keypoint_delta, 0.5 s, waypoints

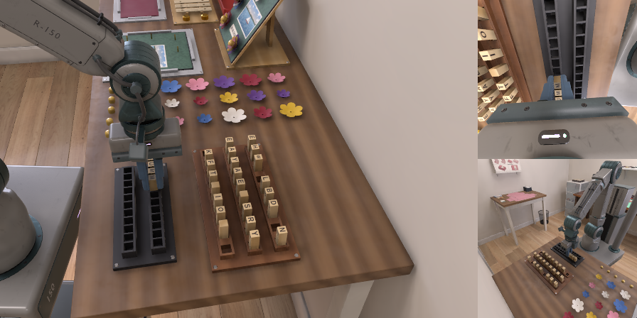R -138 568 552, 1 100 -1, -98 1 -18, 13. Camera 611, 2 68 73, 100 -3 0

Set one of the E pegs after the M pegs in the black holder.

R500486500515501503485501498
